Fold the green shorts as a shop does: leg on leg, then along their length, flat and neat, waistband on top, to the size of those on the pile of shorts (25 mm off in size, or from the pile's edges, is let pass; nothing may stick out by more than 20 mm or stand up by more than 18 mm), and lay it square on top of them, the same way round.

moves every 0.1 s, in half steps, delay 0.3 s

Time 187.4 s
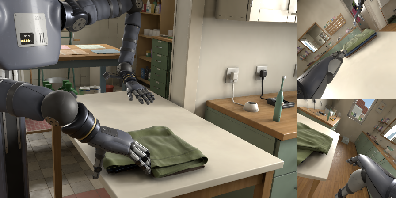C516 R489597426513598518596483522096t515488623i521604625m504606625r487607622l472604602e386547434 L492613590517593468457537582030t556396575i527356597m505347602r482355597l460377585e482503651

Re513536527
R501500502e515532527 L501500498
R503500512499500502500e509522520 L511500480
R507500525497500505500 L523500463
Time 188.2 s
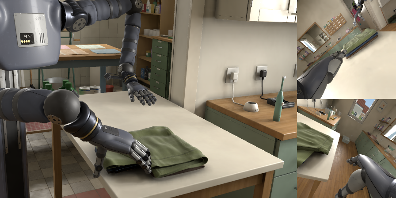C516 R489597428511598517596485522096t515488623i521604625m504606625r487607622l472604602e390560443 L495613586517593468457537582030t556396575i527356597m505347602r482355597l460377585e482504652

R508500539494500508500 L535500443
R508500537496500507500 L534500450
R509500535495500505500 L531500453
R507502535495500505500 L528498451
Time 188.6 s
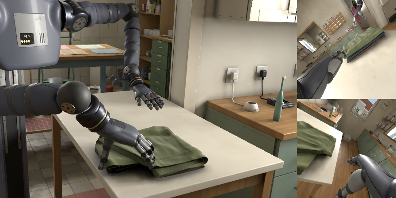C516 R491597437507599512597491522096t515488623i521604625m504606625r487607622l472604602e390561444 L502613573517594469456535583030t556396575i527356597m505347602r482355597l460377585e478514657

R507500533495500505500 L528498449502500499500
R509502533495500505500 L531500446
R510502539494498508500 L536500441
R509502543494498508500 L537498436e529542459
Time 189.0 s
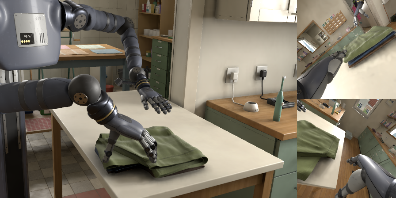C516 R493597445502600508597496523096t515488623i521604625m504606625r487607622l472604602e392561446 L509613563517594469456535583030t556396575i527356597m505347602r482355597l460377585e472530660

R510502545494500508500e522508521 L539498436502500499500e531534454
R510502545494500508500 L539500438
R510504545494500508500 L539498438502500499500
R511504541493500506500 L538500440502500499500
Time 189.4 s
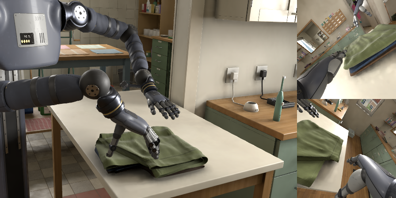C516 R495598453497600504597502523096t515488623i521604625m504606625r487607622l472604602e395561448 L516613550517594470456534583030t556396575i527356597m505347602r482355597l460377585e478538653

R508504539493500506500 L535500443502500499500
R508504537493500506500 L531500446502500499500
R507504535495500505500e520510528 L530500451502500499500
R506506531497500505500e520520538 L529502453502500499500
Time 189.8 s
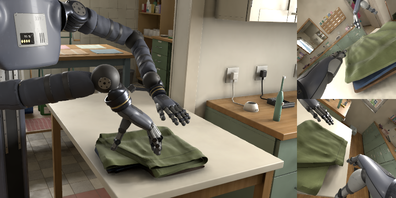C516 R496598461491600500597508523096t515488623i521604625m504606625r487607622l472604602e400562452 L523614538517594472456533584030t556396575i527356597m505347602r482355597l460377585e486543641

R505506528497500505500e517518535 L528504456502500499500
R504506524497500505500e515510527 L526506458504500499500
R503506520497500503500e512508522 L525510460504500501500
R504506514e508506516 L523514463
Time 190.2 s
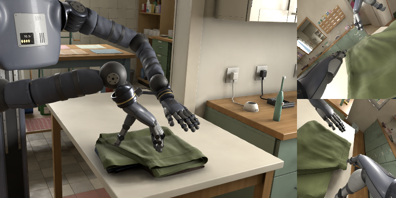C516 R498600469487599496597514522096t515488623i521604625m504606625r487607622l472604602e404564458 L531614526517595474456531584030t556396575i527356597m505347602r482355597l460377585e492545630

R503506510498500501500e505504511 L519516470502500499500
R500508508e504504507 L515516477502500499500
R500510506 L509516487
R499510504 L504514493
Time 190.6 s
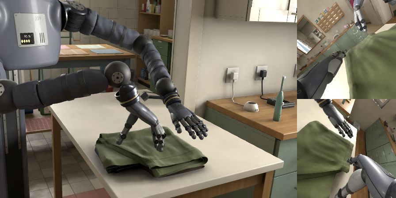C516 R499601474485599493596516522096t515488623i521604625m504606625r487607622l472604602e407566463 L537617517516596476456529585030t556396575i527356597m505347602r482355597l460377585e496546620

R501512502 L501516498
R501514502 L502516499
R501516502 L500516500
R499516502 L500516500
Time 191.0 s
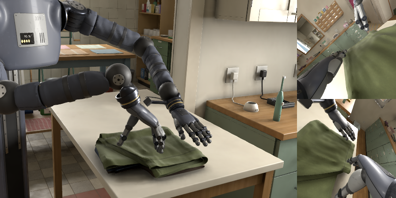C516 R499603475484598493596517522096t515488623i521604625m504606625r487607622l472604602e407567464 L539620514516596477456528586030t556396575i527356597m505347602r482355597l460377585e497547615

R499516502 L500516500
R501516502 L499514498
R501518502 L499514498
R501516502 L500516500
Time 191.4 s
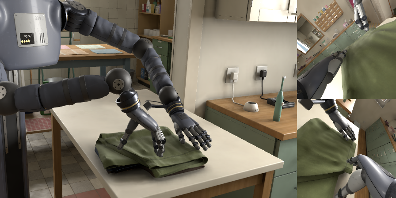C516 R499606475484598493596517522096t515488623i521604625m504606625r487607622l472604602e406568465 L539623514516596477456528586030t556396575i527356597m505347602r482355597l460377585e497550613

R501514502 L500514500
R500514500 L500512500
R500514500 L500514500i499501501
R500510500 L500512500
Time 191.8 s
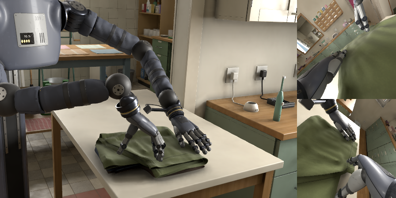C516 R499610476484598493596517522096t515488623i521604625m504606625r487607622l472604602e406569466 L539627514516596477456528586030t556396575i527356596m505347602r482355597l460377585e496552612

R500506500
hold
Li499502501
Li499502502
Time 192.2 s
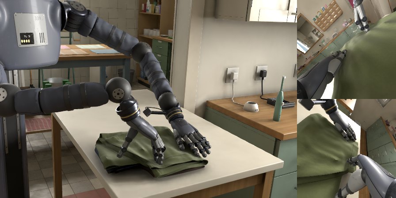C516 R499613476484599493596517522096t515488623i521605625m504606625r487607622l472604602e406570466 L539630513516596476457528586030t556396575i527356596m505347602r482355597l460377585e495553611

Lt500500499
L500502500
Ri501502499 L500504500
Ri501503499 L500506500
R501502498
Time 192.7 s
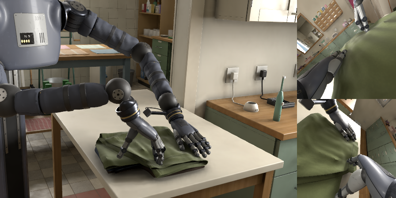C516 R499613476485599493596517522096t515488623i521605625m504606625r487607622l472604602e406570466 L539630513516596477457528586029t556396574i527357597m505347602r482355597l460377585e495553611

R501502496 Lt500500501
R503500495
R503500495
R503500495
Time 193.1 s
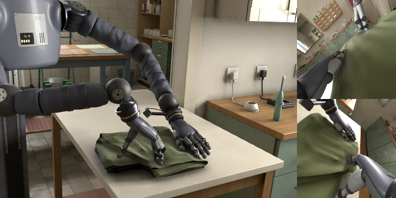C516 R499613476484599493596517522096t515488623i521605624m504607625r487607622l472604602e406570466 L539630513516596477457528586029t556396574i527357597m505347602r482355597l460377585e495554611

R504502493i499500500
R504502493
R503500495i499499500
R503500495 Li500501501
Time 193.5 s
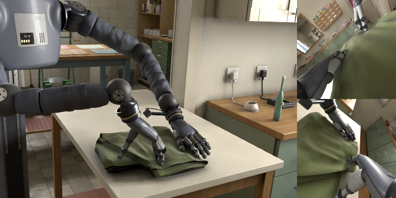C516 R500613475484599493596517522096t515488623i522607624m504607625r487607622l472604602e406570466 L539630513516596476457528585029t556396574i527357597m505347602r482355597l460377585e495554611

R503502495
R501502496
Rm499500501
R499500498i500499501
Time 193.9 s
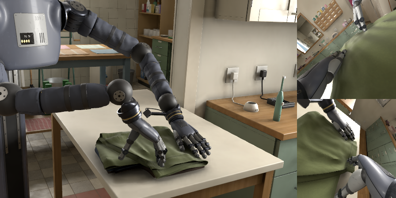C516 R501613474485599493596517522096t515488623i521606624m504606625r487607622l472604602e407569466 L539630513516596477457528586029t556396574i527357597m505347602r482355597l460377585e495554611

hold
Rm500499500
R500504500 L500504500
R500508500 L500506500
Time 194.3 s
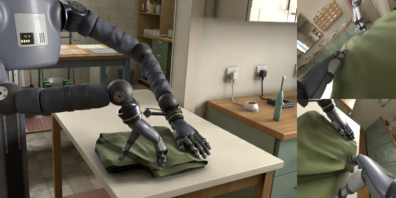C516 R501613473485599493596517522096t515488623i521606624m504607626r487607622l472604602e407569466 L539630513516596477456528586029t556396574i527357597m505347602r482355597l460377585e495554611

Rm500500499 L500506500
Ri501500500
Li499501502
hold
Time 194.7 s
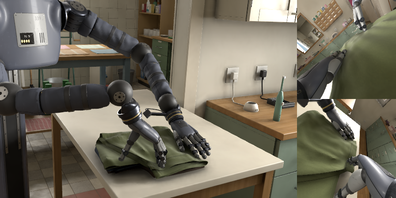C516 R501614473485599493596517522096t515488623i521606624m504606626r487607622l472604602e407569466 L539631513516596477457528586029t556396574i527357596m505347602r482355597l460377585e495554611

R500502500501500502500 Lt499500501
R501502498 L500502500
R503504495 L500504500
R503504495 Lt501501500
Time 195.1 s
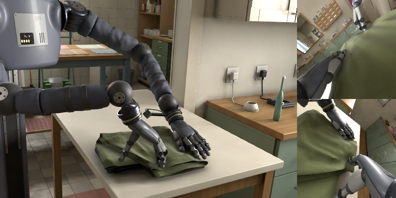C516 R501614473485599493596517522096t515488623i522606624m504606625r487607622l472604602e407569466 L539631513516596476457528585030t556396574i527356596m505347602r482355597l460377585e495554611

R503502495i499499500m500500501 Li499502502
R502502493 Lt501500500
R502502493
R502502493i499499500
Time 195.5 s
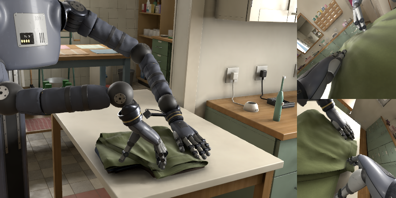C516 R501614473484598493596517522096t515488623i522606624m504606625r487607622l472604602e407568466 L539631514516596476457528585029t555396574i527356597m505347602r482355597l460377585e495554611

R502502493i499498501 Lt500500501
R503502495i499497501 Li500502502
R505500495i499496501 Lt501501501
Ri500496501 Lt499500501
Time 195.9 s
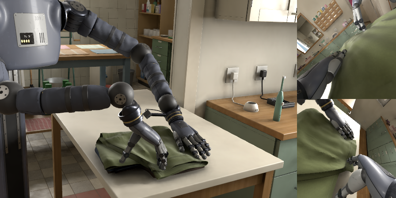C516 R502615471484598493596517522096t515488623i521605624m504606626r487607622l472604602e408568466 L539631514516596476457528585029t556396574i526356597m505347602r482355597l460377585e495554611

R501502498i500497501 Lt500500501
Ri500497501m499501499 Lt501500500
hold
Ri500497500 Lt500501500
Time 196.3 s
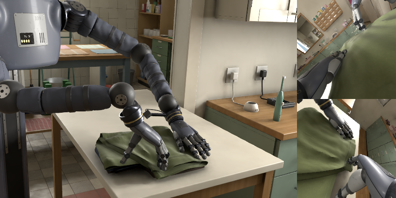C516 R502615470484598493596517522096t515488623i520602625m504606626r487607622l472604602e408567466 L539631514516596476457528585029t556396575i527357597m505347602r482355597l460377585e495554611

R500504500 Lt501500500
R500506500m501500500 L500504500t500500501
Ri500498501
Ri500496501 Lt499500500
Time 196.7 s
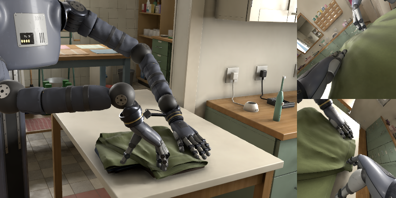C516 R502615470484598493596517522096t515488623i521600625m503607625r487607622l472604602e408567466 L539631514516596476457528585030t557397574i527357597m505347602r482355597l460377585e495554611

Ri500495501 Lt499500500
L500504500
Ri499496501
R499504498i499496501
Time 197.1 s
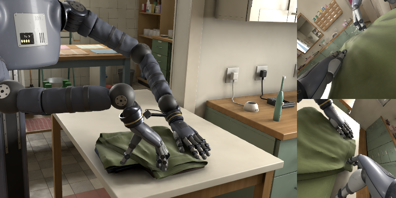C516 R502615471484599493596517522096t515488623i521599626m504606625r487607622l472604602e408567466 L539631514516596476457529585029t556396574i527357597m505347602r482355597l460377585e495555611

R501504496i500495501
R501502496m500500501
R503502495
R502502493
Ri499496501
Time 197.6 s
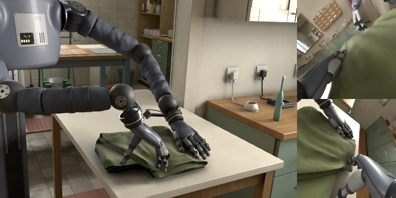C516 R502615470484599493596517522096t515488623i521597626m504606625r487607622l472604602e408567466 L539632514516596476457529585029t555396574i527357597m505347602r482355597l460377585e495555611

R501502496
R502502493 Lt500500501
Rm499500499 Li499501503
Ri500499500m500500499
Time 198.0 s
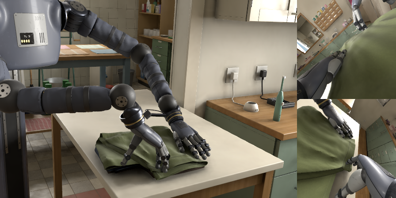C516 R503615469484599493596517522096t515488623i521595627m504606626r487607622l472604602e409567466 L539632514516596476457528585029t555396574i527357597m505347602r482355597l460377585e495555611

hold
Ri500501500 Lt501501500
L500502500
R500498500i500501500 L500496500t501500500
R500490500i500502499 L499488498502500501500
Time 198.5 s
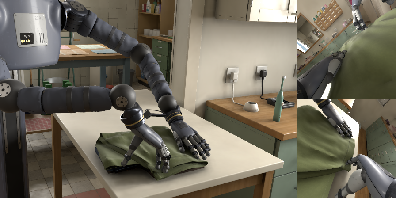C516 R503615469484599493596517522096t515488623i521593627m504606625r487607622l472604602e409566466 L539632514516596476456528585029t555396575i527356597m505347602r482355597l460377585e495555611

R500484500 L499482498
R500480500i499503499 L500480500
R500480500i500505499 L498478501t499500500i501499500
R500478500i500508499 L498474499i501499498
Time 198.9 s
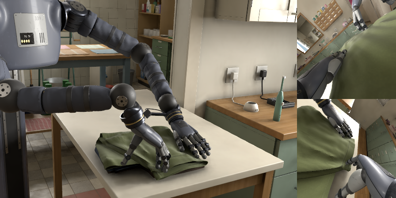C516 R503614469484598493596517522096t515488623i521595627m504606625r487607622l472604602e409566466 L539630514516596477456528586029t556396574i526357598m505347602r482355597l460377585e495554611

R499476498i501508498 L500476500
R499478498498500501500 L498476501i500498498
R499480498 L498476501
R499482498 L496476501
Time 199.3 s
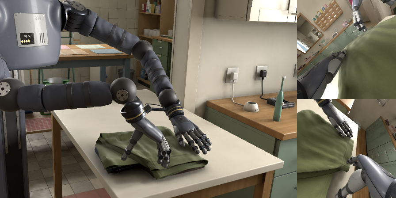C516 R503611469484598493596517522096t515488623i520599626m504606625r487607622l472604602e409565465 L539626514516596477456527586029t555396574i526357598m505347602r482355597l460377585e496551613

R499484496 L489478511i500498497
R499486496 L481476522501500502500
R500486492 L470478535
R501486487499500498500 L464480543499500502500i500499498
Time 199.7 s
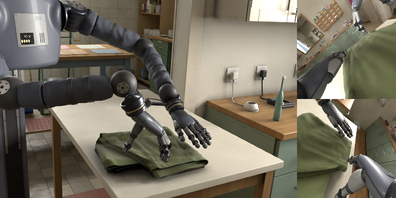C516 R503606468484598492596518522096t515488623i521606624m504606625r487607622l472604602e410564464 L539621514516596477456527586029t555396574i527357597m505347602r482355597l460377585e497548614

R501488481 L460488546
R502488475501500498500 L460494544
R502490468501500498500 L462498543501500502500
R501492465501500498500 L464500543
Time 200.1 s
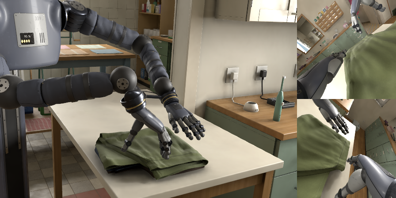C516 R503603466484598492596517522096t515488623i521606624m504606625r487607622l472604602e410563463 L533616521515596477456527586029t555396574i526358599m505347602r482355597l460377585e495546624

R502492462501500496500 L463500541501500502500
R504492460 L461500541
R504492460499500496500 L461500541501500502500
R504494460501500496500 L463502541e484480533
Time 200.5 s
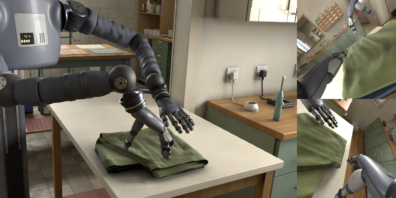C516 R503601460486599493596516522096t515488623i521606624m504606625r487607622l472604602e410561460 L525615530514596477455527585028t555396574i526359600m505347602r482355597l460377585e490545634

R503496458 L465504540502500501500e485478531
R503496458501500498500 L467504538503500503500
R502496460501500496500 L468504535
R502496462 L469502533
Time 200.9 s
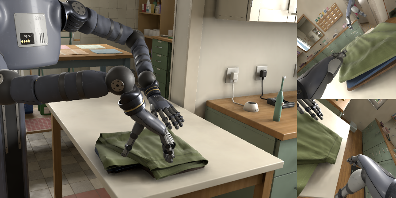C516 R504599451489599493597513522096t515488623i521606624m504606625r487607622l472604602e410558458 L516615539513596477455526585028t555396574i526359600m505347602r482355597l460377585e486542643

R503498466499500498500 L471504532
R503500470501500498500 L474504527502500501500
R503500479 L484504519
hold
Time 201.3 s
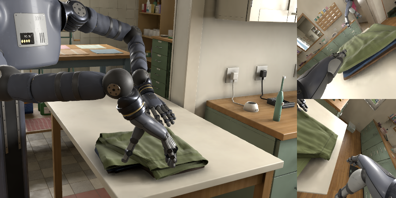C516 R505598443491599494597510522096t515488623i521606624m504606625r487607622l472604602e411555456 L510616546512597478455525586028t555396574i526359600m505347602r482355597l460377585e482538649

L498500501
hold
L500500500
R498500501 L506502492498500499500
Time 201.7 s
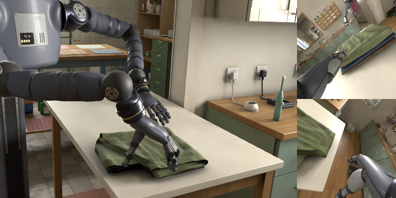C516 R506598438492600495597509522096t515488623i521606624m504606625r487607622l472604602e412552456 L506616551511597479455524586028t555396574i526359600m505347602r482355597l460377585e480536652

L512504482495500497500
L516504475493500498500
L517506471491500496500
L519508470490500494500
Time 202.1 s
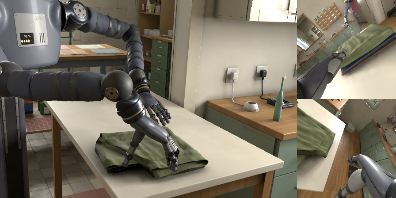C516 R506598438492600495597509522096t515488623i521606624m504606625r487607622l472604602e412552456 L507617550512597478455525586028t555396574i526359600m505347602r482355597l460377585e480537651

L519508470490500494500
L521508470493500496500
L519512470493500496500
L516514475493500496500
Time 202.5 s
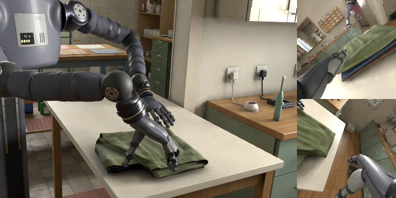C516 R506598438492600495597509522096t515488623i521606624m504606625r487607622l472604602e412553456 L511618544515595472456532584028t555396574i526359600m505347602r482355597l460377585e481543648

L511514480493500496500
L509514487
L505516495498498499500
L503518495498498499500
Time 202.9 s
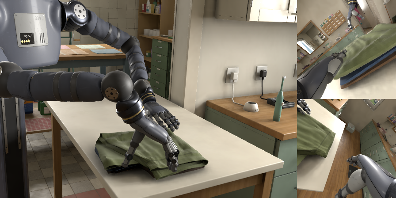C516 R506598438492600495597509522096t515488623i521606624m504606625r487607622l472604602e412553456 L514620538517593468457537582028t555396574i526359600m505347602r482355597l460377585e481550644

L501520498
L501520498498500501500
L501518498
L499518498
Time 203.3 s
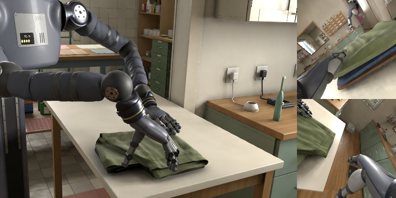C516 R506598438492600495597509522096t515488623i521606624m504606625r487607622l472604602e412553456 L516624536519592465457540581028t555396574i526359600m505347602r482355597l460377585e479555643

L500518500
L500518500498500501500
L500516500
L500510500i501497496
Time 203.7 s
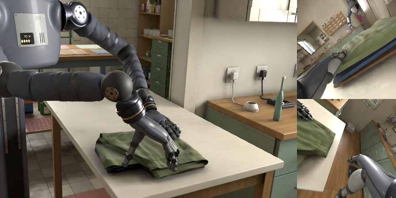C516 R506598438492600495597509522096t515488623i521606624m504606625r487607622l472604602e412553456 L516628535518592464456540581028t555396574i526359600m505347602r482355597l460377585e477559641

Li501497496
L500502500502500499500r500500501
L500502500i501498496
Li501498495m499500501
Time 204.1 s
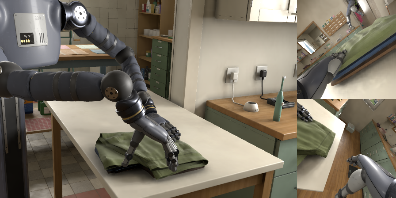C516 R506598438492600495597509522096t515488623i521606624m504606625r487607622l472604602e412552456 L516631535518591463457541580029t555396574i527357598m505347601r482355597l460377585e475562641

Li500498495
L499502502t501500500i500497494
L497502505i501496493
L497502505i501496492
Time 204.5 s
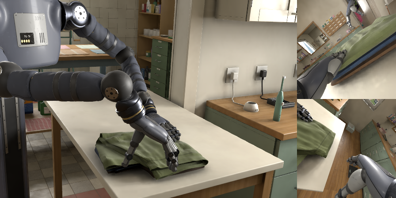C516 R506598438492600495597509522096t515488623i521606624m504606625r487607622l472604602e412553456 L516631535519591463457541580030t555396574i527356597m504346601r482355597l460377585e475562641

L497500505i501496491m500501501
L498500507i501498496
L498502507i500503503
L497502505t499500500i499503504r500501501
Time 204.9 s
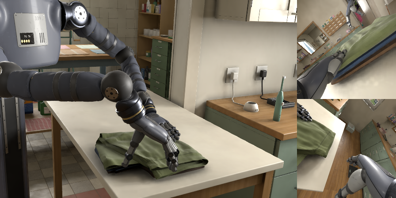C516 R506598438492600495597509522096t515488623i521606624m504606625r487607622l472604602e412553456 L516631536519591463457541580031t556396574i527354594m504346601r482355597l460377585e475562641

L497500505i499503505
L496500507t500500501i499503504
Lm501501502
hold
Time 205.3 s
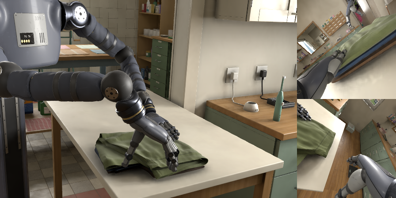C516 R506598438492600495597509522096t515488623i521606624m504606625r487607622l472604602e412553456 L515631537518591464457541580031t555396574i527354593m504346601r482355598l460377585e474562642

L499500502t501501500i500501502m501502502
Lt501500500m500500499
Lm500500499r500500499
Lm500501500
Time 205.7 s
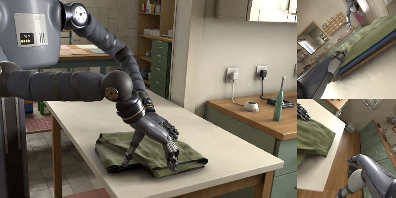C516 R506598438492600495597509522096t515488623i521606624m504606625r487607622l472604602e412553456 L515631538518591464457541580030t555396574i526356596m504346602r482356598l460377585e474561643

hold
Lt500500501m500501502
L500496500i501502502r500500501
L500490500
